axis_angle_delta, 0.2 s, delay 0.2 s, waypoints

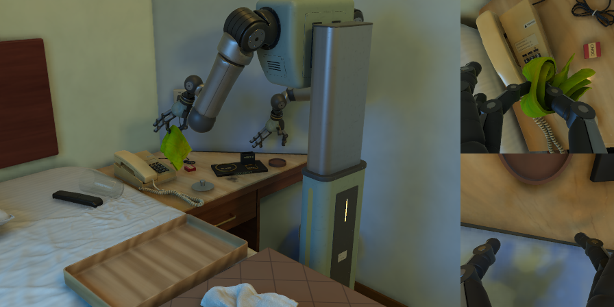R 532 -328 70, 24 -8 -97, 40 92 2, 99, tips 0 -59 145, 23 103 129, 0 57 147, -23 101 131. L 604 188 221, 40 21 -89, -32 -88 -35, 3, tips 0 9 145, 23 -77 145, 0 -12 147, -23 -78 145. Base. Camera -1055 1197 809, 74 -59 -34, -62 -78 -1

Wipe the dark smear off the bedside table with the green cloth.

right position: 0.0 0.0 0.0; gripper: 10.0; thumb: 0.0 -0.1 0.1; index: 0.0 0.0 0.0; middle: 0.0 0.0 0.0; ring: 0.0 0.2 -0.1
left position: -2.3 -3.0 -0.2; gripper: 0.0; thumb: 0.0 -1.7 -0.9; index: 0.0 -0.1 0.0; middle: 0.0 2.7 -1.4
base: 0.0 0.0 0.0
